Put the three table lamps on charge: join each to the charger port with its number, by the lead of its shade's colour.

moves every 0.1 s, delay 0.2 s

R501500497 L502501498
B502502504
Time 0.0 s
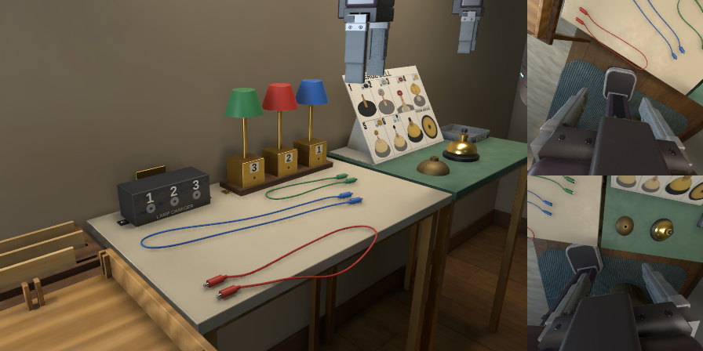C519 R630517537501600500551499586094e646409485 L541519425501600500550500586094e582407391

B506508515
B512516529
R499500497 B518525544
B523532556
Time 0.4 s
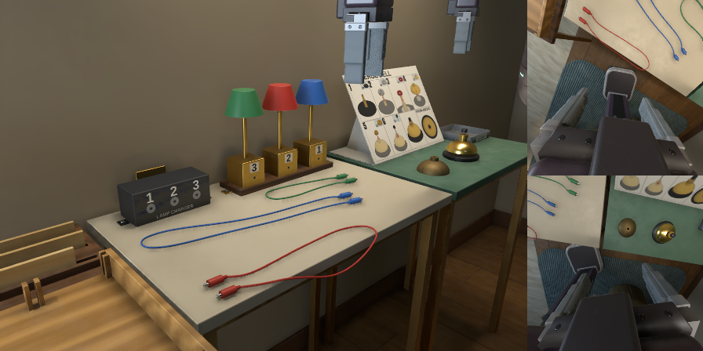C519 R625517536501600500548500588094e643409484 L539519422501600499548500588094e580407389

B527538566
B529541572
B530543576
B530543575
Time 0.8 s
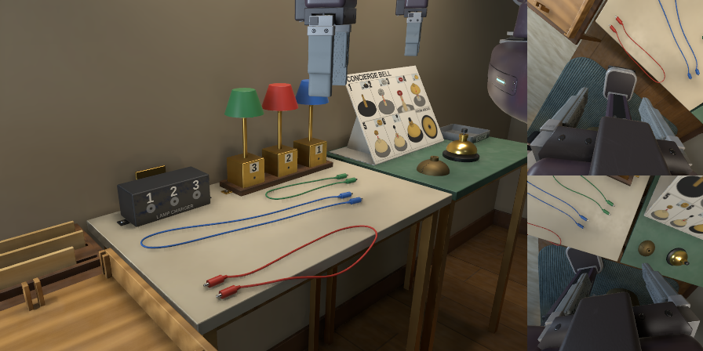C519 R586517524501600500533499594094e617409476 L520519397501600500532500595094e569408373

B528541572
L500502498 B523538568
B518532559
B514523546
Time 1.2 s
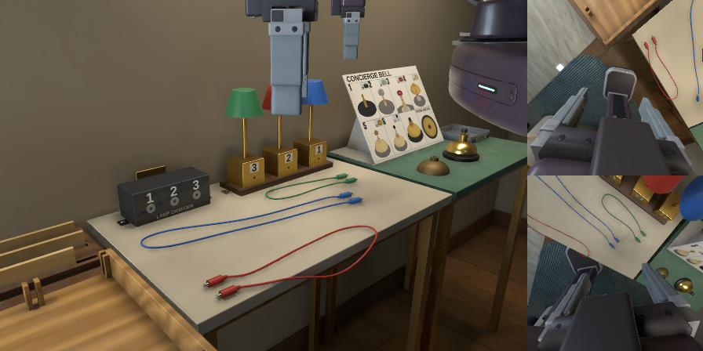C519 R545517503501600500513500599094e582409460 L507518365501600499513501599094e556408349

B511515529
B507507512
hold
hold
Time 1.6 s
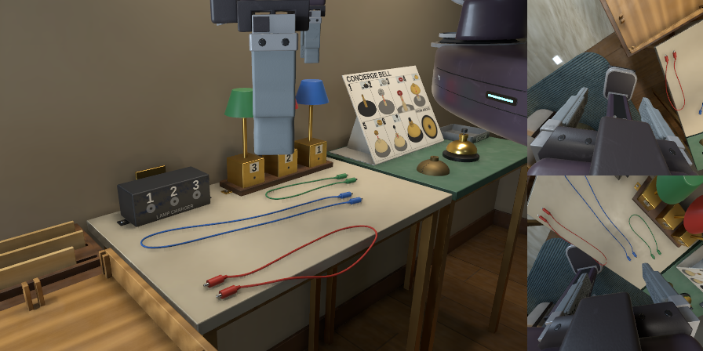C519 R524516482501600502501498600094e563408444 L502519340501600501500499600094e551409331

hold
hold
hold
hold
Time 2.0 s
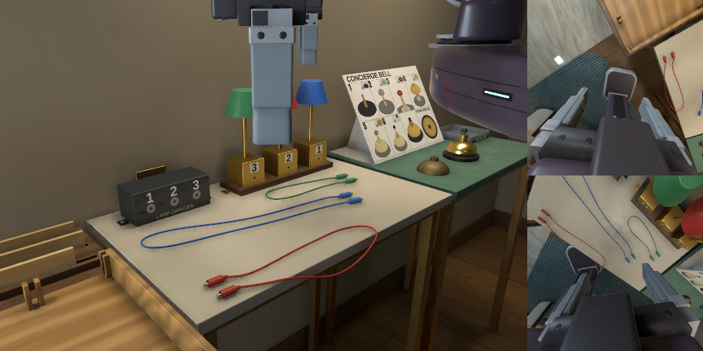C519 R523518486501600500500500600094e561409445 L502519344501600499500501600094e550409332

L501501497
R500501499
hold
hold
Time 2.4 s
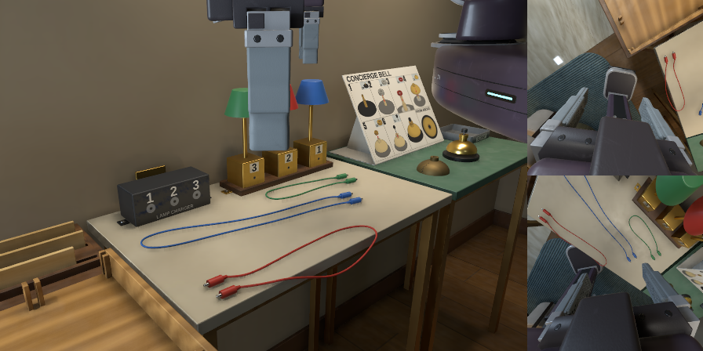C519 R523517483501600501501499600094e561409444 L501519342501600500501500600094e549409331

R504502499 L504501500 B500500500
R503505498e486514515 L503505498e489510509
R501509497e486520514 L501511496e489515509
R500514496e486526514 L500517496e490521509
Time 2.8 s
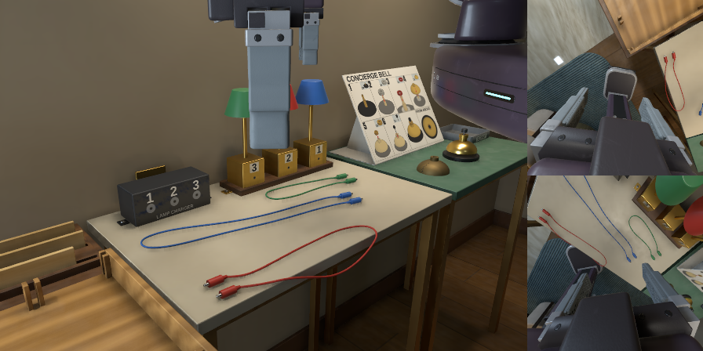C519 R524518484501600500501500600094e561409444 L501519343501600500501500600094e550409331

R501519498e486530515 L501521498e490525509
R502524499e485532516 L502524499e489528509
R502527499e484534517 L502527499e487529509
R502526499e485533516 L501527498e487529509
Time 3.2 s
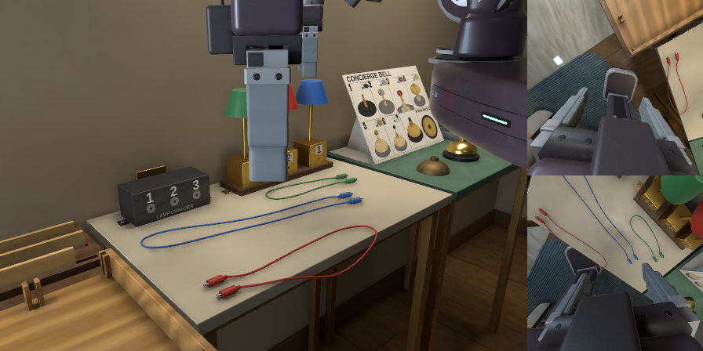C519 R523525484501600501501499600094e561415444 L501526342501600500501500600094e549415331

R502523498e487532515 L501524497e489528509
R502521498e487531514 L501522497e491526508
R502521498e487531514 L502522498e490526509
R502520498e487531514 L502522498e490526509
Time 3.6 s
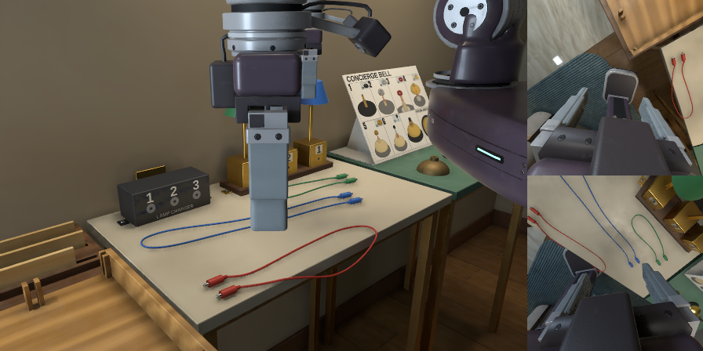C519 R523535484501600500501500600094e560424445 L501537343501600500501500600094e548425331

R501521498e487531514 L501522498e490526508
R501521498e487531514 L501521498e491526508
R501522498e487531514 L501522498e491526508
R502520499e488531513 L501522498e491526508
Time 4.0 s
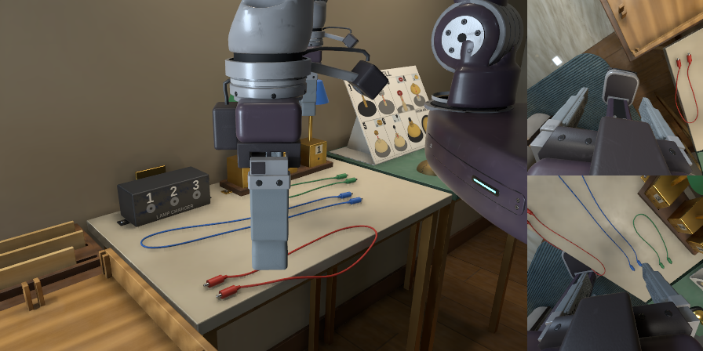C519 R523544484501600500501500600094e560433445 L501546343501600500501500600094e548434331

R502520499e488531513 L502522498e491526508
R502521498e488531513 L502522498e491526508
R501522498e487531514 L501522498e491527508
R501522498e487531514 L501523498e491527508
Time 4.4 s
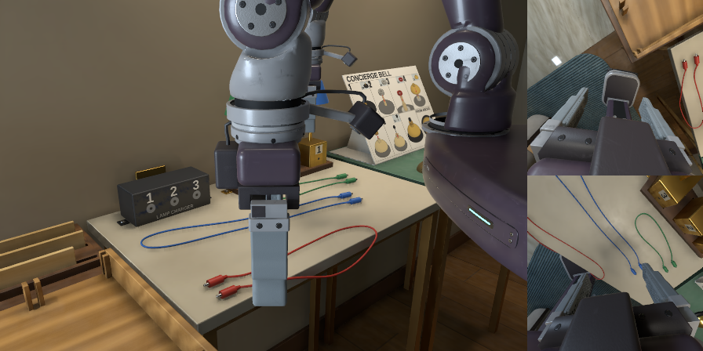C519 R523553484501600501501499600094e560442445 L501554343501600500501500600094e548443331

R502521498e488530513 L501522498e492526508
R502521498e488530513 L501522498e491526508
R502521499e488530513 L501522498e491526508
R501520499e488530513 L501522498e492526508
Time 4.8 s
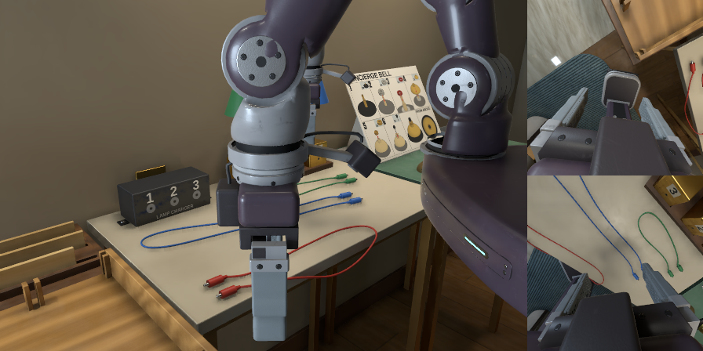C519 R524562484501600501501499600094e560451445 L501563342501600500501500600094e548452331

R501518499e489530512 L501520499e493525508
R501515498e491528510 L501516499e496523507
R502510498e491523510 L502511498e495517507
R502505498
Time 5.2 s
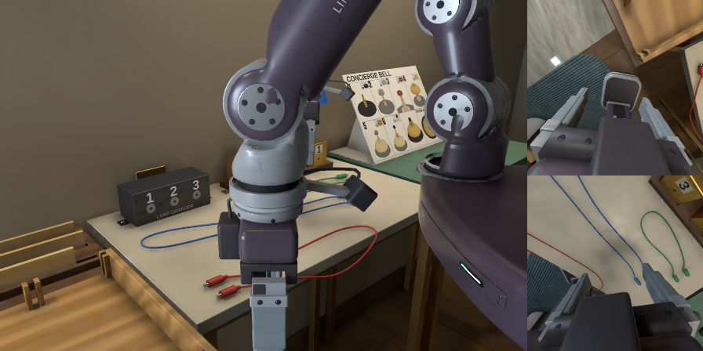C519 R523570484501600501501499600094e560460445 L501572343501600500501500600094e548461331

hold
hold
hold
hold
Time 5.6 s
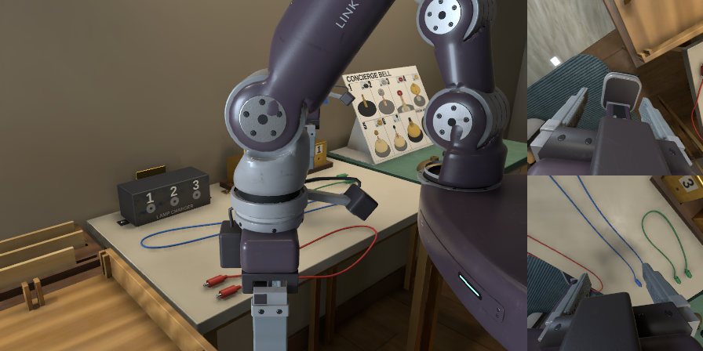C519 R524572484501600501501499600094e561463444 L501573342501600500501500600094e549464331

R504501504501507500460
R507503509501515499460
R510505515502523498460
R512505519503528497471
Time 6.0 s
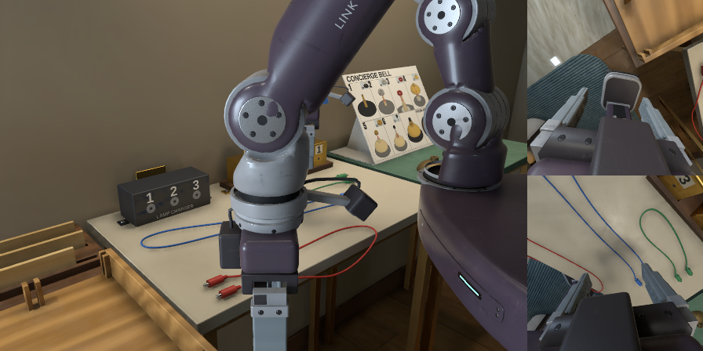C519 R524572485501600501508499600076e561464445 L501573342501600500501500600094e549464331

R514505522503531498500
R515506523504533498500
R515506523505534498500
R515506523505535498500
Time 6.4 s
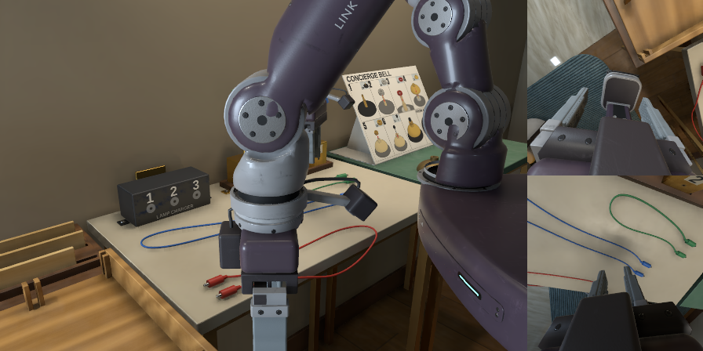C519 R529574494505600503547495588031e560466449 L501573342501600500501500600094e549464331

R515506523506534498500
R514506523506534498500
R514505523507534499500
R515506523507534499500
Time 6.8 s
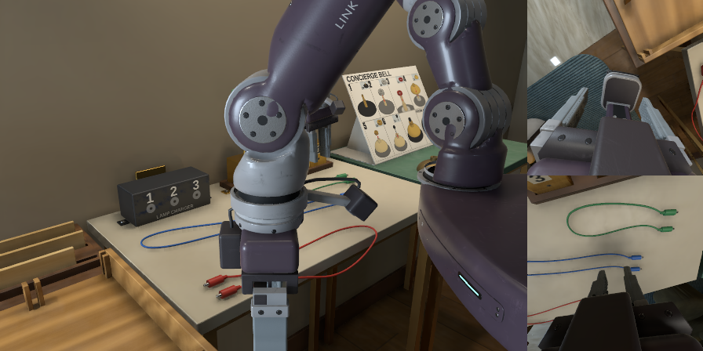C519 R535577504511599506583488555031e560469455 L501573342501600500501500600094e549464331

R515506523507534499500
R515506523508533500500
R515506523509533500500
R515505523509533500500
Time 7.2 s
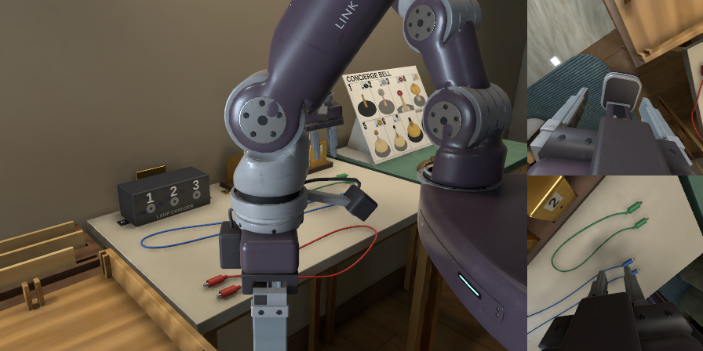C519 R540579514516598508598483507031e560472461 L501573342501600500501500600094e549464331

R515506523509533500500
R515506523509533501500
R515508524510533501500
R516510526511533501500
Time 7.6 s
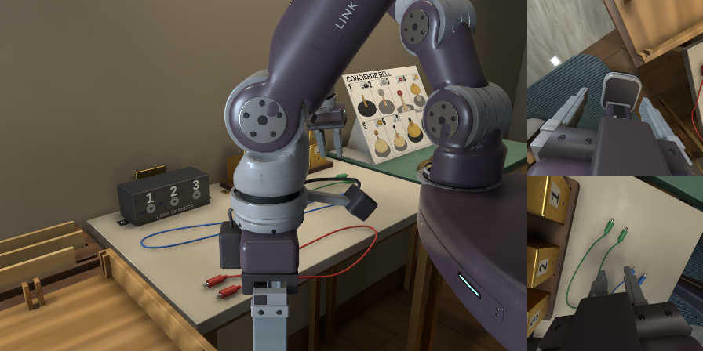C519 R546582524521597511590485459031e560477467 L501573342501600500501500600094e549464331

R517514527510530501500
R517517527509526501500
R515518523507519501500
R512516518505512500500
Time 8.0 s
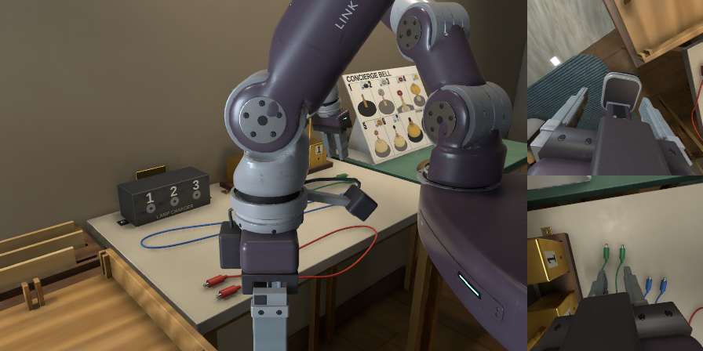C519 R552586536525596513562494422031e561483474 L501573342501600500501500600094e549464331

R507510509503506500500
hold
R502500498
hold
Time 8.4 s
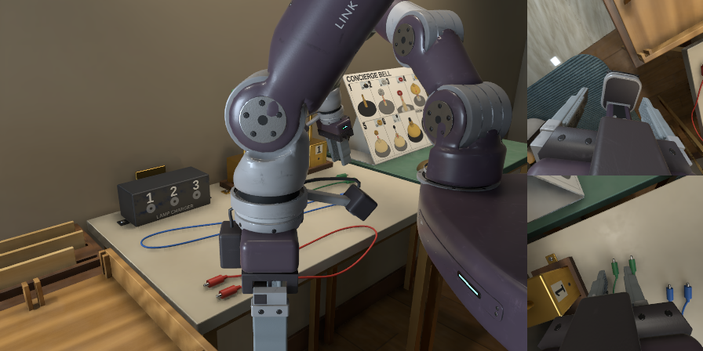C519 R556592542527595514549499413031e562490480 L501573343501600500501500600094e549464331

hold
hold
R502500498
R503500497
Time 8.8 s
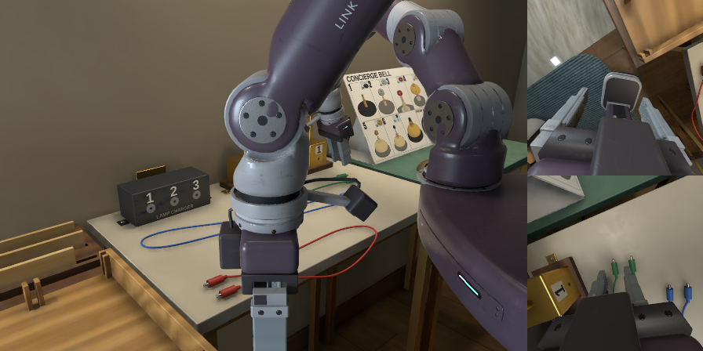C519 R556592542527595515549499413031e562490480 L501573342501600500501500600094e549464331

hold
hold
hold
R500513500501500500500
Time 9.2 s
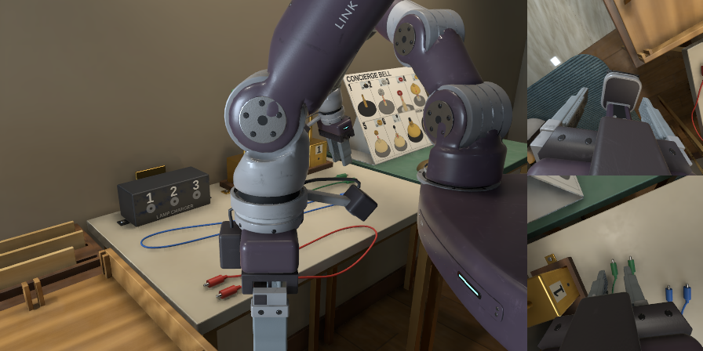C519 R556592542527595515549499413031e562490480 L501573342501600500501500600094e549464331

R499525501501501501500
R499530500
R500525499
R501515498501500500500
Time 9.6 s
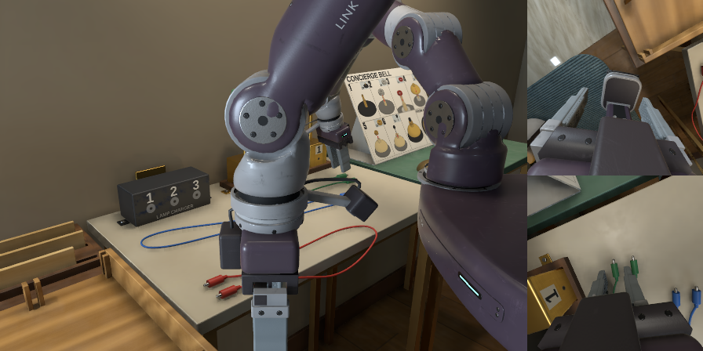C519 R555598543527595515548500413031e561493482 L501573342501600500501500600094e549464331

R502505498
hold
hold
R502500498500500500468
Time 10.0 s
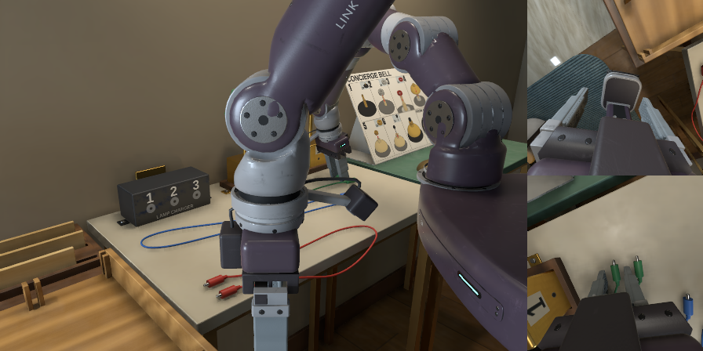C519 R555604543527595515549500413031e560498484 L501573343501600500500500600094e549464331

hold
hold
hold
R501497498
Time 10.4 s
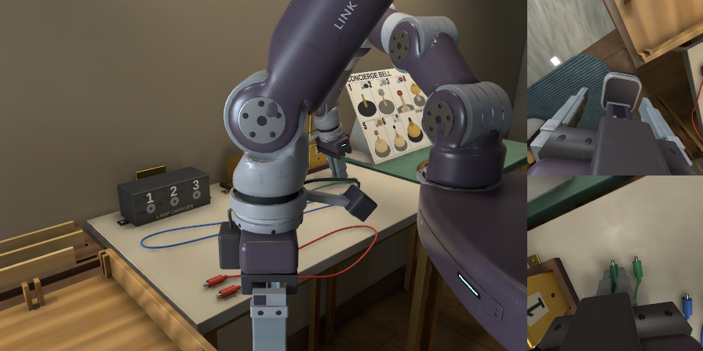C519 R555604543527595515548500412012e560498484 L501573342501600500501500600094e549464331

R498487497500498500500
R495476495500495500500
R491465490499491501500
R485461484498487501500
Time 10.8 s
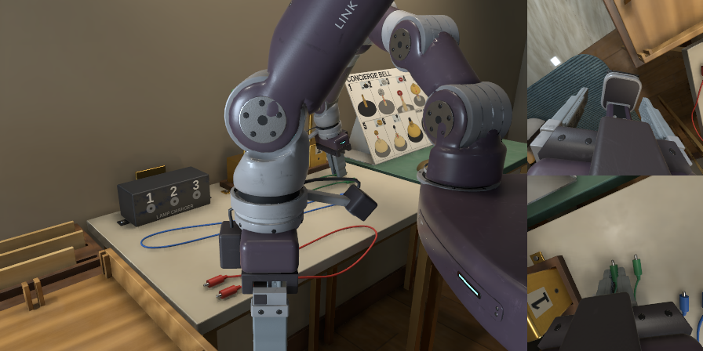C519 R554600542526595516550500414012e560496483 L501573343501600500501500600094e549464331

R473468474496482500500
R463480465496477500500
R455491460495474500500
R452497458495472500500
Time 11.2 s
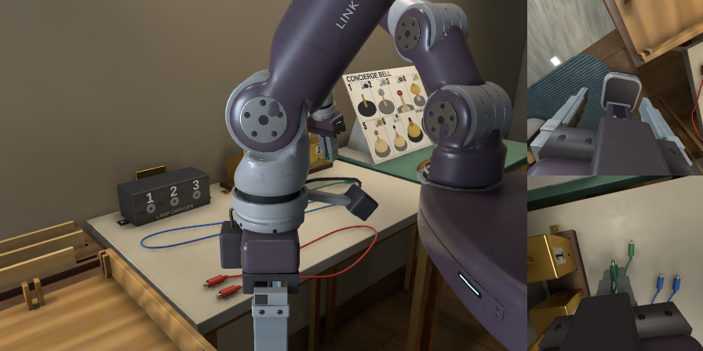C519 R545587535522596518568498426012e559485475 L501573342501600500501500600094e549464331

R451501457496471500500
R451501456497471500500
R451501455497471500500
R451501455497471501500
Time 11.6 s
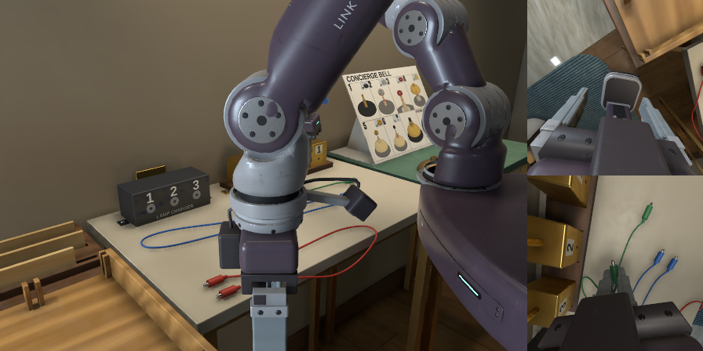C519 R524585519515597520591495459012e552480464 L501573343501600500501500600094e549464331

R451501455498471502500
R450501456499471503500
R450503456500470504500
R450506456500470504500
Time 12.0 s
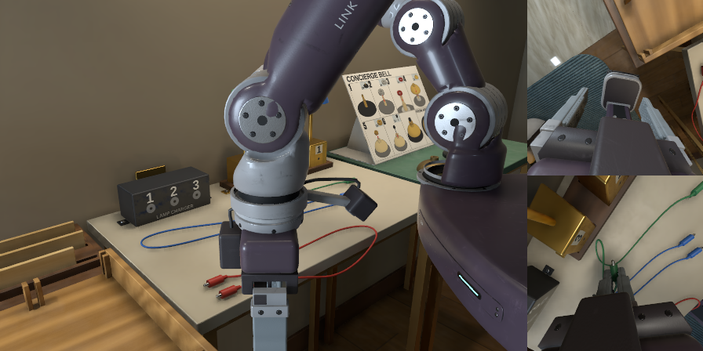C519 R503585501505597522600495500012e543479455 L501573342501600500501500600094e549464331

R451512457502471504500
R452517459503472505500
R457521468503475505500
R464520480503479504500
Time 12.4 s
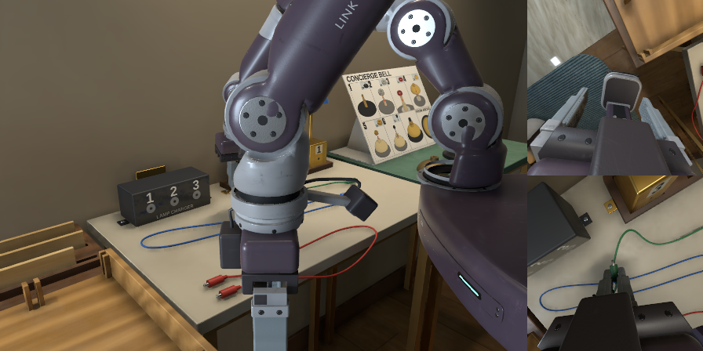C519 R482589485491597523591499540012e535481446 L501573342501600500501500600094e549464331

R474515497503486503500
R484510509502491502500
R493505509
hold
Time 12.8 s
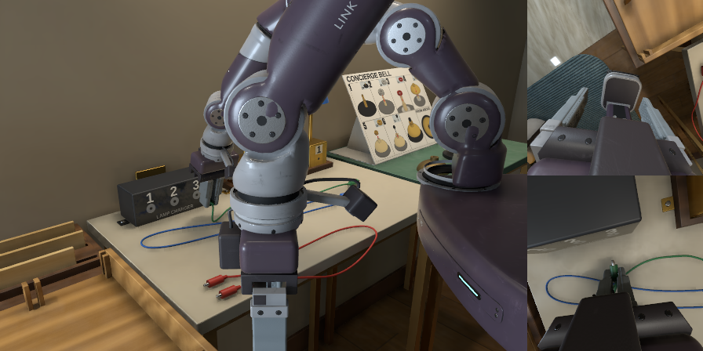C519 R468595480481595523578501563012e527488443 L501573342501600500501500600094e549464331

hold
hold
R502500498501500500500
R502501499
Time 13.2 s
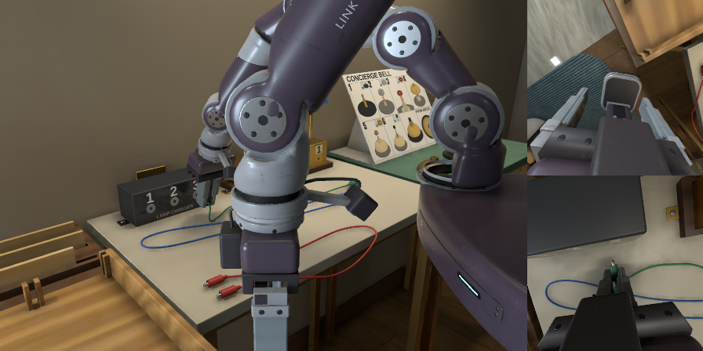C519 R466596482480595522576501564012e526490445 L501573343501600500501500600094e549464331

R502501505
R502501512
R501500513
R498500510
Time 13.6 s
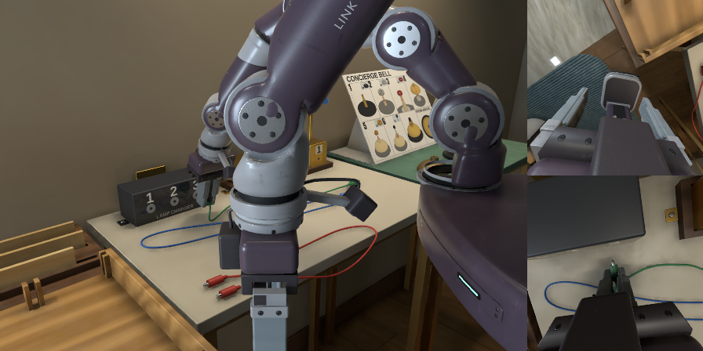C519 R466596483480595523576501565012e526490446 L501573342501600500501500600094e549464331

R496499507
R496500505
R496499505
R496499506
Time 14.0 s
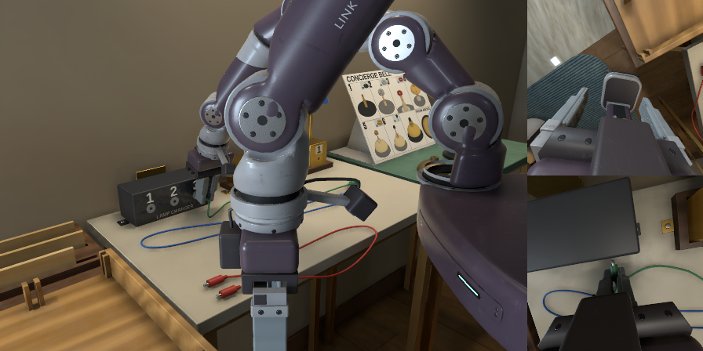C519 R465596488480595523576501565012e526492448 L501573343501600500501500600094e549464331

R494497508
R493497510
R493497509
hold
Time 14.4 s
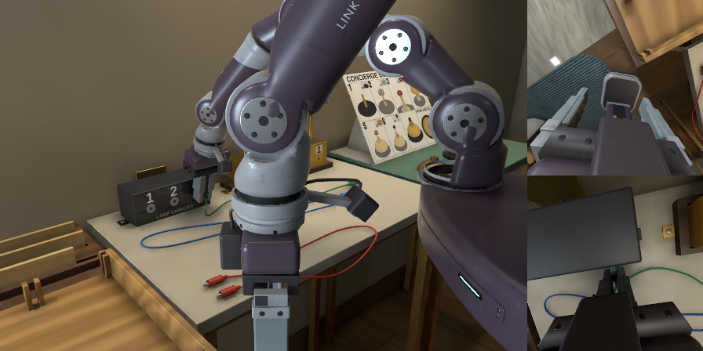C519 R463596490481596521576500565012e525494450 L502573342501600500501500600094e549464331

hold
R500498501
R503499498
R503499497
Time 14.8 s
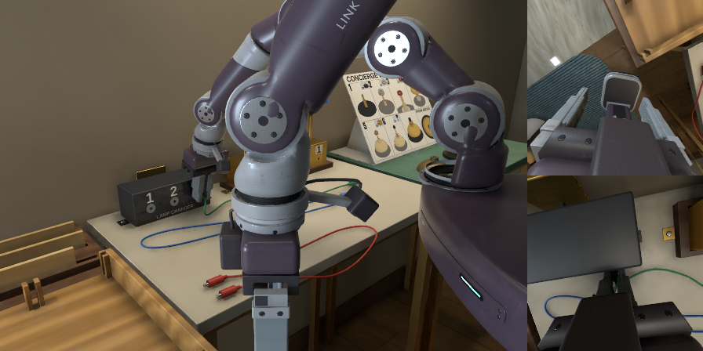C519 R463597491481596521576500565012e524495451 L501573342501600500501500600094e549464331

R504499497
hold
hold
R503499497500500500519
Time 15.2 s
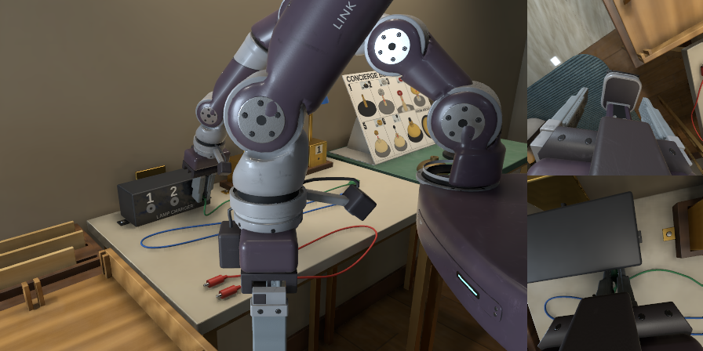C519 R462597491479595523576501565012e525494450 L501573343501600500500500600094e549464331

hold
hold
hold
R503499498501501500500
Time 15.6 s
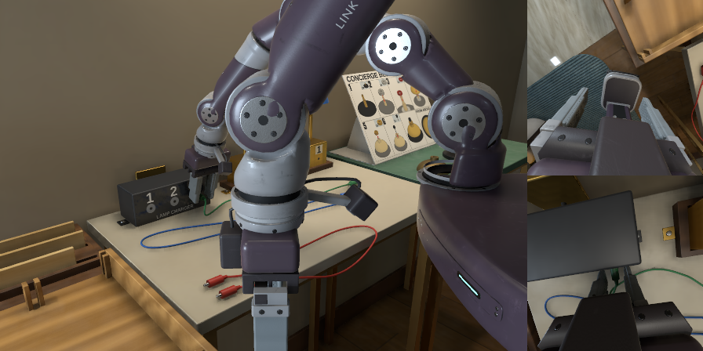C519 R463596490479595522576501565031e525494450 L501573343501600500501500600094e550464331

R507491494501503500500
R514482489500506500500
R526476487499511499500
R538475491498517498500
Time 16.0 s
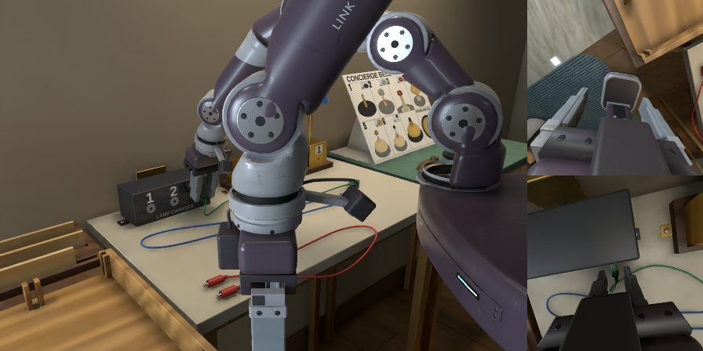C519 R464594489480595523578501563031e526492449 L501573342501600500501500600094e549464331

R549482505497522498500
R556491520497525498500
R560499529497527497500
R561501531498528497500
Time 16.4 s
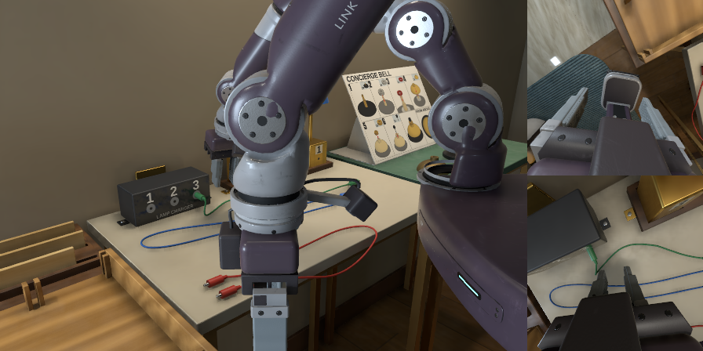C519 R480585488487596524591502541031e534481446 L501573342501600500501500600094e549464331

R561501531499528497500e509503528 Le491506507
R561500530500527497500
R562500530500527497500
R561500530501527497500
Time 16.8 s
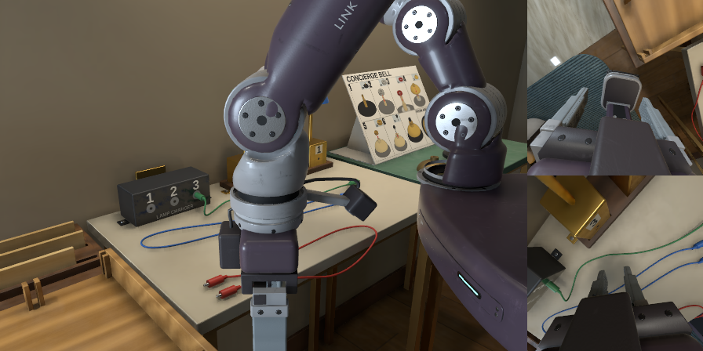C519 R504585501499597524600500504031e543477452 L501573343501600500501500600094e549464331

R561500531502527498500
R561500531502527498500
R561501531503527498500
R560503530504527498500
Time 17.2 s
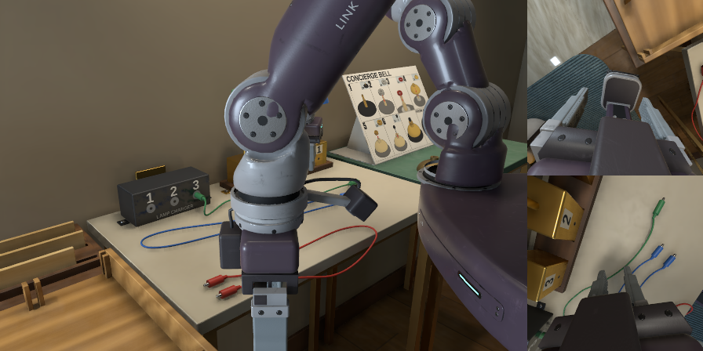C519 R529585514510597522594498466031e553475459 L501573342501600500501500600094e549464331

R556509526504524498500
R550515521504521498500
R538518515504515498500
R526516510503510499500
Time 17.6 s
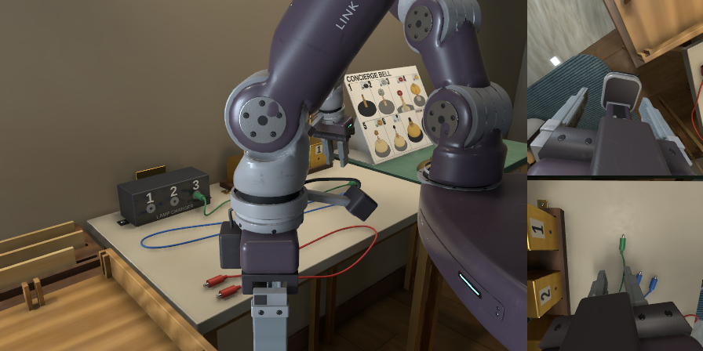C519 R552588525520596520576498435031e562477467 L501573342501600500501500600094e549464331

R514510504502505499500
hold
hold
R502500499501500500500
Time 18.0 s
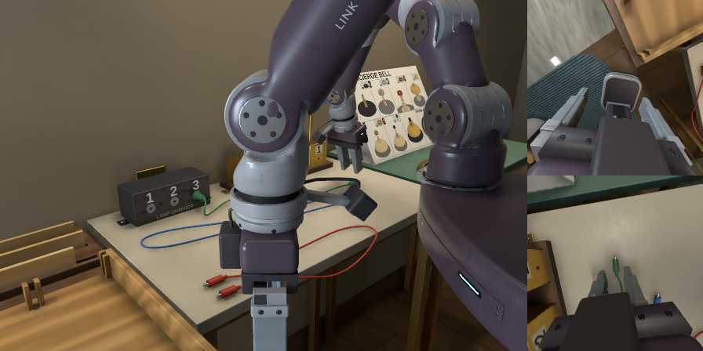C519 R560593529524595520567499426031e565482473 L501573343501600500501500600094e549464331

R502501499
hold
R502502499500501500500
R504511500500505500500
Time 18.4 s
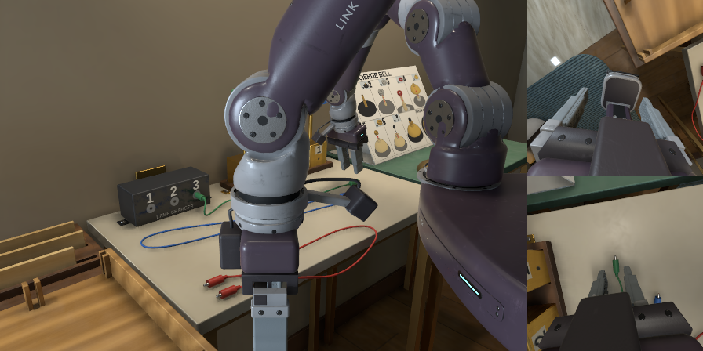C519 R560593529524595521567499426031e565482473 L501573342501600500501500600094e549464331

R506521501501509501500
R505526501501508501500
R503523500
R503514498
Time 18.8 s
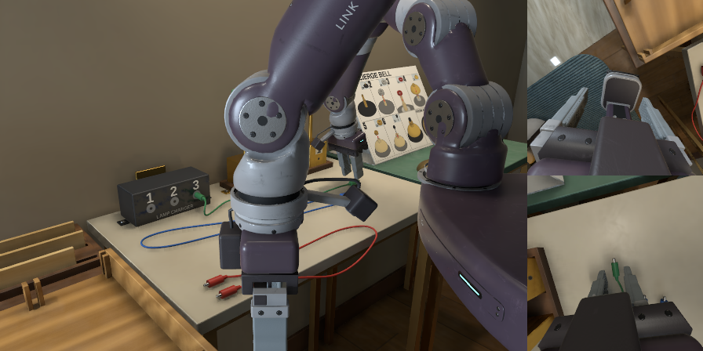C519 R561599530525595519561500421031e564486475 L501573342501600500501500600094e549464331

hold
R502500498
hold
R502500498500501500469
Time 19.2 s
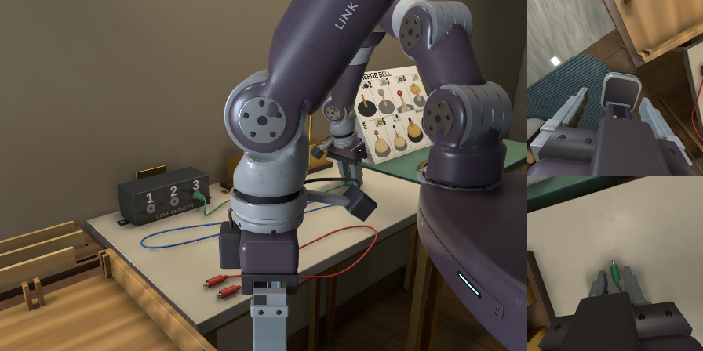C519 R562604530525595519560500420031e564490478 L501573342501600500501500600094e549464331

hold
hold
hold
R501498499501499500500
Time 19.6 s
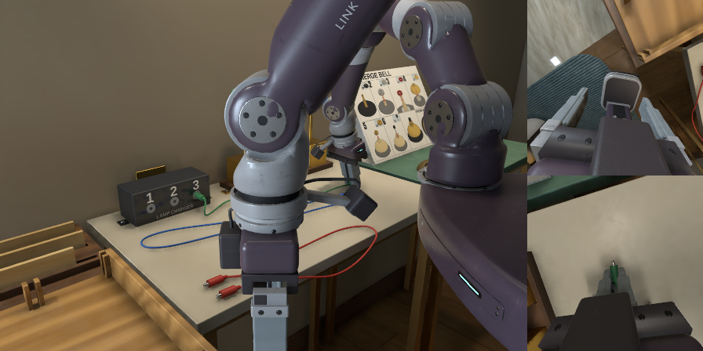C519 R562604530525595518559500419012e564490478 L501573343501600500501500600094e549464331

R499488497500497500500
R495476495499495500500
R488465492497490500500
R481462488494484500500
